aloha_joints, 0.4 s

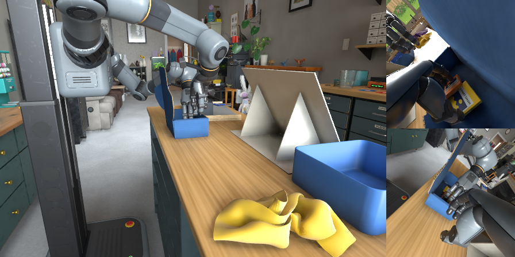R joints 49 105 -51 128 135 -57 -63, 421 -255 938, 1 1 -100, 4 100 1, 37, tips 16 20 124, 26 73 124, 6 73 124, -15 73 121. L joints 34 28 -44 118 65 -81 -30, 430 -54 847, 4 -1 -100, 17 99 0, 68, tips 17 -4 123, 27 -89 125, 6 -89 125, -13 -41 66. Torso joints 596. Base. Camera 194 -1040 1096, 25 93 -27, 97 -26 -1
[0.591, 0.485, -0.764, 2.059, 1.142, -1.416, -0.521, 0.71, 0.017, -0.004, 0.123, 0.027, -0.089, 0.125, 0.006, -0.089, 0.125, -0.013, -0.041, 0.066, 0.858, 1.839, -0.883, 2.227, 2.358, -1.000, -1.106, 0.38, 0.016, 0.020, 0.124, 0.026, 0.073, 0.124, 0.006, 0.073, 0.124, -0.015, 0.073, 0.121, 0.596, 0.000, 0.000, 0.000]

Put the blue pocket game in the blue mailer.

[0.656, 0.508, -0.615, 2.131, 1.216, -1.535, -0.386, 0.68, 0.017, -0.006, 0.123, 0.027, -0.089, 0.125, 0.006, -0.088, 0.125, -0.013, -0.041, 0.066, 0.858, 1.837, -0.883, 2.228, 2.355, -0.999, -1.104, 0.39, 0.017, 0.020, 0.123, 0.026, 0.074, 0.124, 0.006, 0.073, 0.124, -0.015, 0.073, 0.121, 0.597, 0.000, 0.000, 0.000]
